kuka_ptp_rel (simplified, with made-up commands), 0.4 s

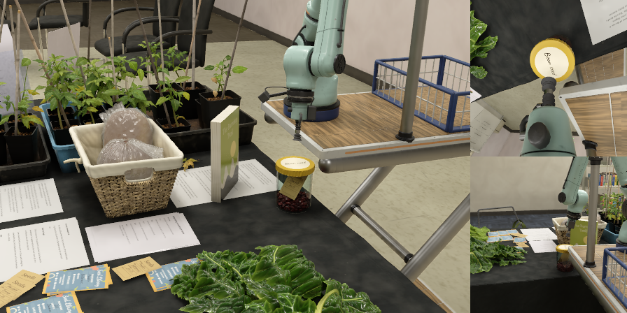R joints -86 19 -19 144 40 7 43, 427 219 184, 11 19 -98, -20 -96 -21, 40. Camera 997 1488 705, -28 -88 -38, -95 30 1

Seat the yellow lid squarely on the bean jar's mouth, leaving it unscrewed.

PTP_REL {A1 -11.81, A2 -5.18, A3 -12.70, A4 2.17, A5 8.41, A6 -1.02, A7 -9.17}
